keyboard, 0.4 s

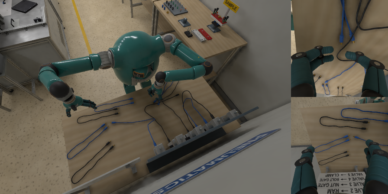R -356 719 289, 0 100 0, 92 0 40, 126, tips 0 -75 146, 12 74 147, -12 74 147. L 84 897 472, -10 99 -9, 69 0 -72, 26, tips 0 22 130, 12 -21 131, -12 -21 131. Base. Camera 974, 2 88 47, 100 -2 0

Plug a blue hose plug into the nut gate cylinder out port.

L> f36
